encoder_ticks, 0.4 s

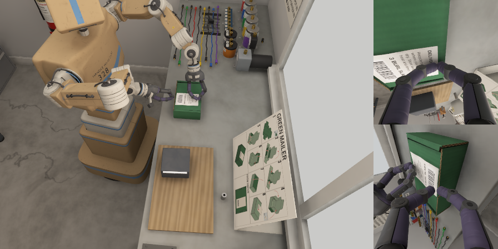R joints 118 11 -111 133 -63 -48 13, 431 -45 87, 71 39 -59, -60 -11 -80, 2, tips 0 -9 146, 0 9 146. L joints 116 -4 -122 58 -42 30 -4, 558 -8 79, 24 -37 -90, 97 17 19, 0, tips 0 9 145, 0 -4 144. Torso joints 363. Base. Camera 692 -817 1101, -12 53 -84, 97 25 2
3393,2171,782,3563,1326,1505,2191,2,0,-9,146,0,9,146,3374,1998,655,2709,1575,2391,2007,0,0,9,145,0,-4,144,363,0,0,2048

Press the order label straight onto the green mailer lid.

3311,2181,756,3533,1371,1460,2117,0,0,-4,144,0,1,144,3378,2010,667,2748,1570,2366,2019,0,0,8,144,0,-5,145,363,0,0,2048
